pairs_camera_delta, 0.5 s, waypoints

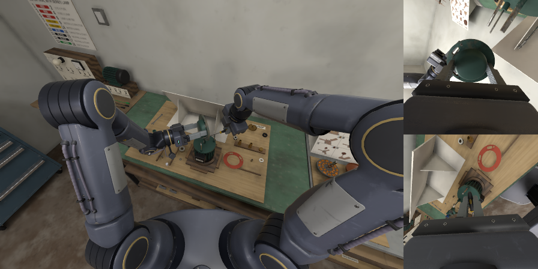R 109 -20 636, -13 38 91, 33 89 -33, 11. L -6 -24 635, 94 -27 22, -32 -43 84, 75. Base. Head 0 52. Camera 792, 0 -62 -79

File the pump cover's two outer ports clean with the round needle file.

R: position x=+1 y=-1 z=-1 rotation rx=+0.1 ry=+0.2 rz=+0.1 grip=-11 | L: position x=-1 y=+0 z=-1 rotation rx=+0.1 ry=+0.3 rz=-0.1 grip=-10
